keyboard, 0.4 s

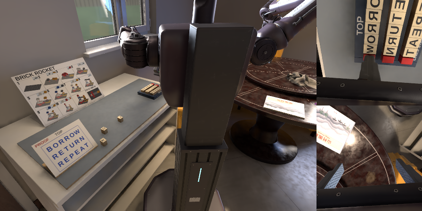R 604 305 968, 0 100 0, -100 0 -3, 110. L 21 523 1117, 0 100 -1, -83 0 56, 0. Base. Camera 582, -1 53 85, 100 1 0

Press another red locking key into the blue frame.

R> r1 s2 L> a31 r6 w20
